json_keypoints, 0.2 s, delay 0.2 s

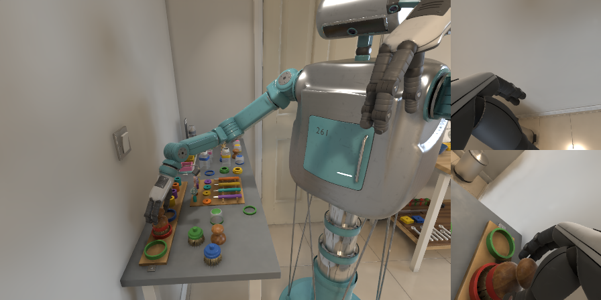R 585 -318 87, 19 -11 -98, 80 59 9, 52, tips 15 12 124, 24 78 125, 6 79 125. L 396 231 492, 0 0 -100, -100 0 0, 96, tips 15 12 123, 21 -106 124, 4 -106 125. Base. Camera 751 355 570, -52 -77 -37, -82 57 -5
{"right": {"points": [563.0, -304.4, 204.4, 556.8, -339.1, 84.2, 614.1, -296.6, 90.3], "thumb": [14.8, 11.8, 124.2], "index": [23.8, 78.0, 125.3], "middle": [6.5, 78.6, 125.3]}, "left": {"points": [396.2, 230.7, 611.6, 338.1, 230.7, 491.6, 454.1, 230.7, 491.6], "thumb": [15.2, 12.0, 123.1], "index": [21.2, -105.7, 124.2], "middle": [4.1, -106.2, 125.3]}, "base": [0.0, 0.0, 0.000]}

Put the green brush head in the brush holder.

{"right": {"points": [562.5, -303.3, 221.5, 550.3, -342.0, 100.7, 619.2, -291.7, 108.0], "thumb": [14.9, 4.7, 124.7], "index": [23.8, 89.3, 125.7], "middle": [6.5, 89.3, 125.3]}, "left": {"points": [396.4, 230.7, 611.4, 338.3, 230.7, 491.4, 454.3, 230.7, 491.4]}, "base": [-0.1, 0.0, 0.000]}
